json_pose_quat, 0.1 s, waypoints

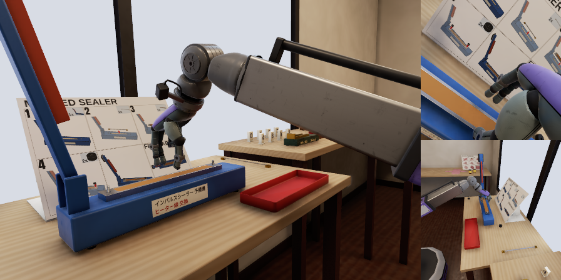R 781 217 112, 0 0 -100, 100 6 0, 47, tips 15 16 121, 24 79 123, 6 79 123, -8 32 78, -18 32 70. Base. Camera 275 528 236, 75 -65 -13, -66 -75 -4
{"arm": {"position": [0.781, 0.217, 0.112], "rotation": [0.000, 0.687, 0.727, 0.000], "gripper": 0.047, "thumb": [0.015, 0.016, 0.121], "index": [0.024, 0.079, 0.123], "middle": [0.006, 0.079, 0.123], "ring": [-0.008, 0.032, 0.078], "little": [-0.018, 0.032, 0.070]}, "base": [0.000, 0.000, 0.000]}

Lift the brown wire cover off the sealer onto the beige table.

{"arm": {"position": [0.781, 0.217, 0.093], "gripper": 0.048, "ring": [-0.009, 0.032, 0.078], "little": [-0.018, 0.032, 0.071]}}
